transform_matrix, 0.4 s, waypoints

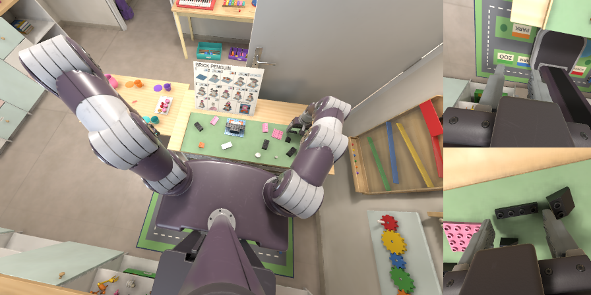R 516 -382 40, -1 0 -100, -1 -100 0, 71. L 232 388 209, 0 0 -100, 0 -100 0, 36. Base. Camera -2 9 898, 36 6 -93, 16 -99 0
right matrix: 1.000 -0.009 -0.007 0.516 -0.009 -1.000 0.003 -0.382 -0.007 -0.003 -1.000 0.040; gripper: 0.071
left matrix: 1.000 -0.005 -0.004 0.232 -0.005 -1.000 -0.002 0.388 -0.004 0.003 -1.000 0.209; gripper: 0.036
base: 0.000 0.000 0.000

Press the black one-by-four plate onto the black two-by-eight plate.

right matrix: 1.000 -0.010 -0.003 0.516 -0.010 -1.000 0.001 -0.382 -0.003 -0.001 -1.000 0.025
left matrix: 1.000 -0.005 -0.004 0.232 -0.005 -1.000 -0.004 0.388 -0.004 0.004 -1.000 0.209
